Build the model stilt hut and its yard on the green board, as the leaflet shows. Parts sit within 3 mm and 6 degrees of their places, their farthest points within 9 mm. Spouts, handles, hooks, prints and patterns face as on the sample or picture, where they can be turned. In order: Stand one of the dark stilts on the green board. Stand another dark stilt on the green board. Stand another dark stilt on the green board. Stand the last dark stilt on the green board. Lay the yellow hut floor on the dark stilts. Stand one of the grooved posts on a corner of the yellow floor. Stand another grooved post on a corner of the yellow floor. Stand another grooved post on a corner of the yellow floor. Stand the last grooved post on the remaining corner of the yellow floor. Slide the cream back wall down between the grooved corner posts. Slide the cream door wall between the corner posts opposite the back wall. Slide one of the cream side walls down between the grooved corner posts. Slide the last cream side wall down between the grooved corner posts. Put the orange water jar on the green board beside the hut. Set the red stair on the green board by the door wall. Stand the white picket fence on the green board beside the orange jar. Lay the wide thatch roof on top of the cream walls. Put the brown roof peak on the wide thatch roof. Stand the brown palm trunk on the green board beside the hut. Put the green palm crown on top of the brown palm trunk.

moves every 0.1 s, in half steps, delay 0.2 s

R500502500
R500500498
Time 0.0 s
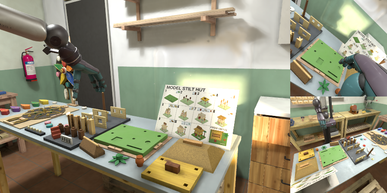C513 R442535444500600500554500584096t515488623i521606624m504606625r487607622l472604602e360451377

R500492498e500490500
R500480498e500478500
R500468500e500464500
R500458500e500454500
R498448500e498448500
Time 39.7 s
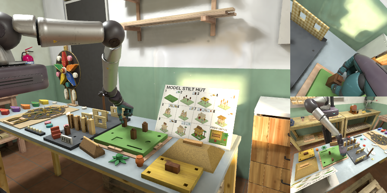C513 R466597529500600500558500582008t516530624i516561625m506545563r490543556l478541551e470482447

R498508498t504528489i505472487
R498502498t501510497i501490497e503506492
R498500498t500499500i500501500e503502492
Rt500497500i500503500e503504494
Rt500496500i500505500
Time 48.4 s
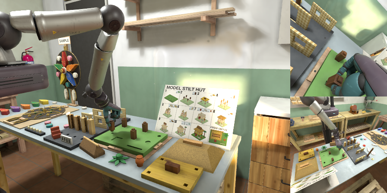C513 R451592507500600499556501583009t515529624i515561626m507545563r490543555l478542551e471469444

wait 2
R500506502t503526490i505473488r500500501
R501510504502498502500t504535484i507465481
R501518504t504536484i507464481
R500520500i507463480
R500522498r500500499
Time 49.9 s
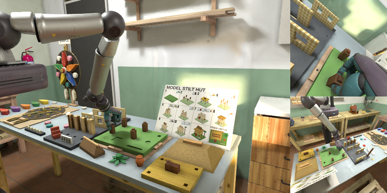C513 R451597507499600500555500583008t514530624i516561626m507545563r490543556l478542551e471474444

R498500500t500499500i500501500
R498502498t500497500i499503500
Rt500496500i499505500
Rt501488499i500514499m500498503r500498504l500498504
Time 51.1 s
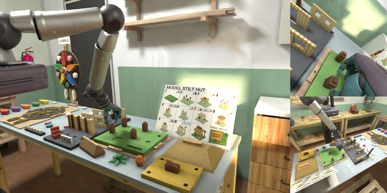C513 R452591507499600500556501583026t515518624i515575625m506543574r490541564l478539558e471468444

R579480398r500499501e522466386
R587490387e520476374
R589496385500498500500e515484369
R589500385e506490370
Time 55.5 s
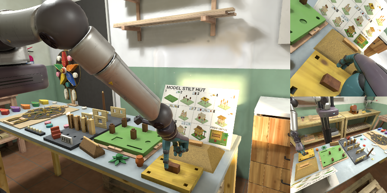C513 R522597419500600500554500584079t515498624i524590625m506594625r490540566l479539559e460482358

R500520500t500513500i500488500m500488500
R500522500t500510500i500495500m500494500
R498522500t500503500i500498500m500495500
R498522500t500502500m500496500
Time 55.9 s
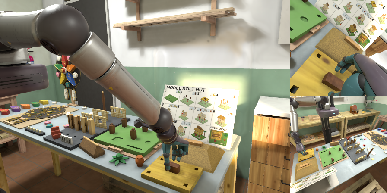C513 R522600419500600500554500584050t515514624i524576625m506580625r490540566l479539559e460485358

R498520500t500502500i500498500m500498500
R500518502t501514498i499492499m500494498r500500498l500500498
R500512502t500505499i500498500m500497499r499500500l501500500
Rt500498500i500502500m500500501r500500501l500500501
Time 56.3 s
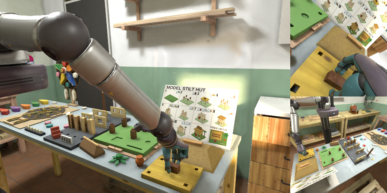C513 R522604419500600500554500584039t515520624i523573625m506575625r490540565l479539559e460489359

hold
hold
hold
hold
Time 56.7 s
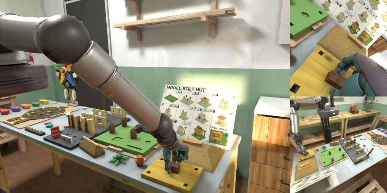C513 R522604419500600500554500584041t515519624i524575625m506575626r490540566l478539560e460490359

hold
hold
R498500500
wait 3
Rt500505500i500496500m500494499
hold
Ri500496500m500494499
Rt500504500i500496500m500495500
Ri500496500
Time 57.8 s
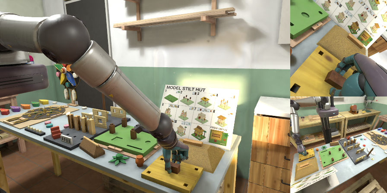C513 R522604419500600500554500584033t515523624i524571625m506570625r490540566l478539560e460489359

Rt500503500i500496500m500496500
Rt499504500i500496500m500496500
Ri500496500m500495500
Rt500499500i500496500m501500500
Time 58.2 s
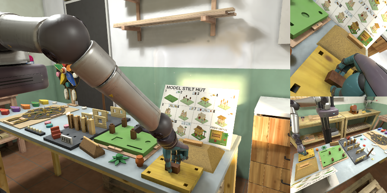C513 R522604419500600500554500584025t516526624i524567625m506565625r490540566l478539560e460489359

Ri500496500
Rt500506499i500499500m500497499r500500499
Rt501517496i499496498m499493497r500500497l501500498
Rt502524493i499492497m499489496
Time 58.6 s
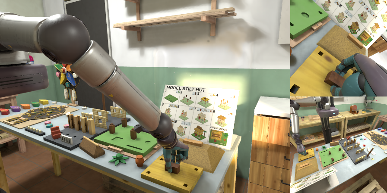C513 R522604419500600500554500584024t515525624i524564625m507565625r490540566l478539560e460489359

R500502500t502523493i499491497r500500497l501500497
R500498500i499490497m500488496r500500497
R498482500l500500498
R495458505r500500497l500500498
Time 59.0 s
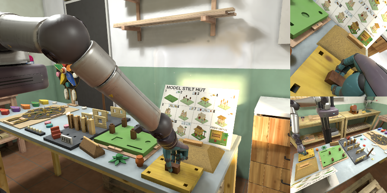C513 R522604419500600500554500584020t515529624i524564625m506563625r491540562l479539557e460489359

R489426519l500500498
R478406539r500500497l500501498
R464404566
R451414588m499488495r499501498l500501498
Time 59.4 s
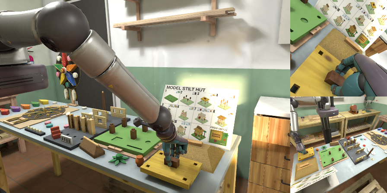C513 R521596420500600500554500584020t515529624i524563625m507563626r491540560l479540555e460484358

R443432605
R438448612
R435462618r500501499l500501498
R435472620
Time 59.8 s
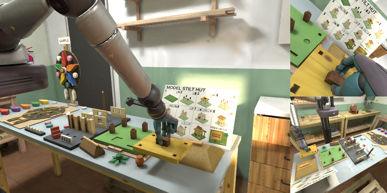C513 R514582435500600500554500584020t515529624i524563625m507563626r490541558l478541552e464465365

R432482622
R432486624r500502499
R432492624
R434494624
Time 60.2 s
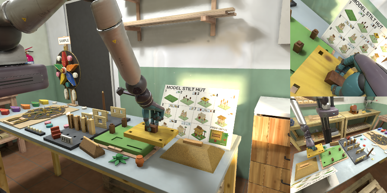C513 R503577455500600500554500584020t515529624i524563625m507563626r490541557l478542551e470454382

R432496622
R432498622
R432500622e493488636
R432502622e485494635
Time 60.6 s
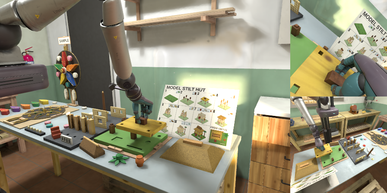C513 R490576478500600500554500584020t515529624i524563625m507563626r490543556l478542551e473448411

R432504622e477500634
R435508616500502500500e469502631
R446516597e473512607
R460522571
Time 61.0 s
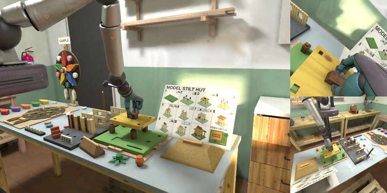C513 R480577496500600500554500584020t515529624i524563625m507563626r490543556l478542551e471447428

R479518537
R490508517
hold
R498500500
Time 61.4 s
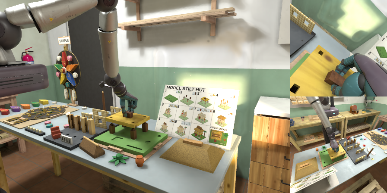C513 R474580508500600499555500583020t515529624i524563625m507563626r490543556l478542551e466450444

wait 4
R498500498
hold
hold
R498510498498500498500
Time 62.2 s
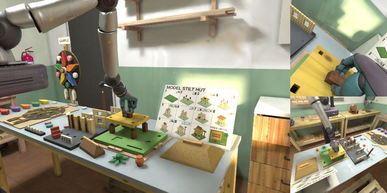C513 R474580508500600500555500584020t515529624i524563625m507563626r490543556l478542551e466450444

R498518498497500495500
R498526498497500495500
R500524500
R500524498
R498522498
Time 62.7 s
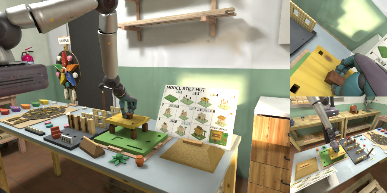C513 R473582508502600498555501584020t515529624i524563625m507563626r490543556l478542551e466451446

R498516498
Rm499487494
R498504498
hold
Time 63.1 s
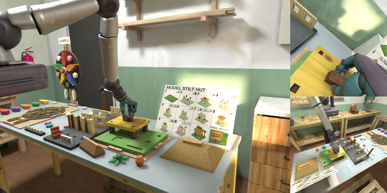C513 R474586508502600498555500584020t515529624i524563625m507563625r490543556l478542551e467455447

hold
Rt501511497i499495499m499494498
R498502498t500501500i500500501m500499500
Rt500498500i500502500m500502500
Rt500496500i500504500m500504500
R498502498t500491499i500510499m500511499r500499502l500499501
R498498498t500492500i500510500m500511500r500497503l501498505
R498480498t500495500i500506500m500506500r500498506l500499504
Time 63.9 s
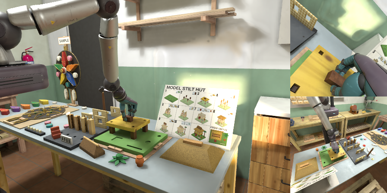C513 R474586508502600498555501584027t515525624i524567625m507567625r490543556l478542551e467455447

R496460499t500499500r500499504l501498504
R479448507l501499504
R453448516r500500502l501499504
R417460527r500500502e462460539
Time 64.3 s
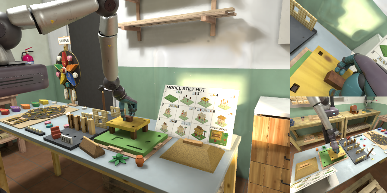C513 R474583508502600498555501583041t515519624i524575625m507575625r490540561l478540555e466452446

R392474535r500500502
R373488541r500500502
R367494542r500500502l500500501
R365500543502500502500e449504574
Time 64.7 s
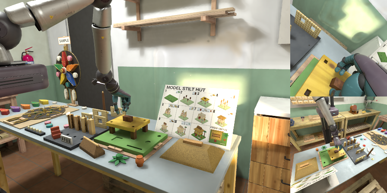C513 R463575512502600498555500584041t515519624i524575625m507575625r490540564l479539559e460445452

R367500544r500500501e447510571
R367504542e444514571
R367504542e437518572
R367506542e433522571
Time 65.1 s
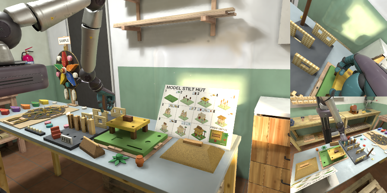C513 R440575519501600499555500583041t515519624i524575625m507575625r490540565l479539560e451444464

R367506544e430522569
R367508544500500502500e430528565
R367510542e425530562
R369514542502500502500e423536560
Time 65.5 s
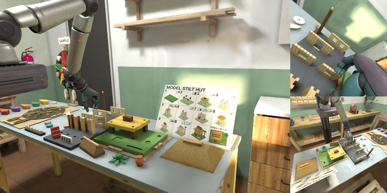C513 R418575526501600499555500583041t515519624i524575625m507575625r490540566l479539560e440448476

R371518540e417538557
R388528535e428546548
R413538526
R449548515
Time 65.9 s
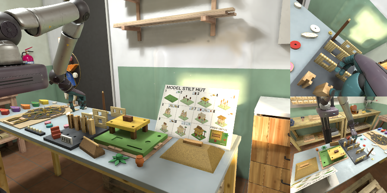C513 R396577534500600499555501583041t515519624i524575625m507575625r490540566l479539560e427453486

R477552507
R494554501
R498550498
R500534498
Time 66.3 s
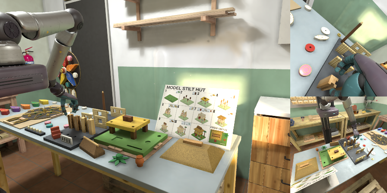C513 R384585538500600499555501583041t515519624i524575625m507575625r490540566l479539560e418464492

R500518498
hold
hold
hold
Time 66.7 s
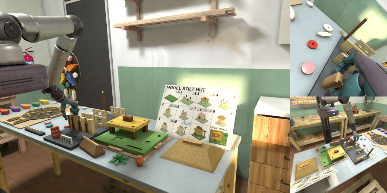C513 R384591538500600499555501583041t515519624i524575625m507575625r490540566l479539560e417467493

Rt500504500i500496500m500495500
hold
Rt500504500i500496500m500495500
Rt500503500i500496500m500495500
Rt500503500i500496500m500495500
